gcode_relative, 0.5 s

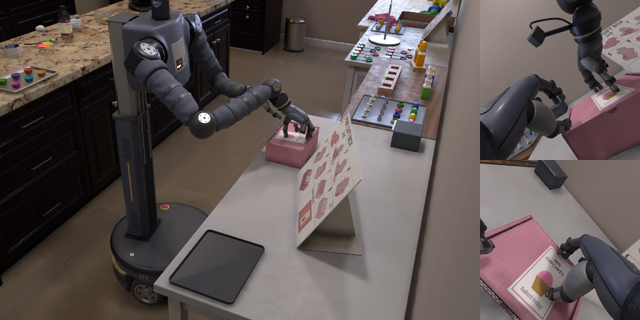R 621 -69 94, 3 0 -100, 99 15 3, 66, tips 15 6 124, 24 88 125, 6 87 125, -10 40 66, -21 39 60. L 540 44 125, 77 -17 -62, -60 13 -79, 36, tips 15 -22 124, 24 -73 125, 7 -72 125, -10 -40 66, -22 -39 59. Base. Camera 827 -1713 964, -22 83 -52, 96 27 3

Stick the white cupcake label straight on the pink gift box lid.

T1 G91 G1 X-6.3 Y1.2 Z-0.2 A0.0 B0.0 C0.0 S83.8
T1 M100 (thumb) -0.2 -1.9 0.0
T1 M100 (index) 0.0 3.0 0.0
T1 M100 (middle) 0.0 9.8 -0.8
T2 G91 G1 X10.8 Y89.0 Z10.3 A1.2 B5.2 C-0.1 S40.2
T2 M100 (thumb) 0.0 1.9 -0.1
T2 M100 (index) 0.0 -1.6 0.0
T2 M100 (middle) 0.0 -1.6 0.0
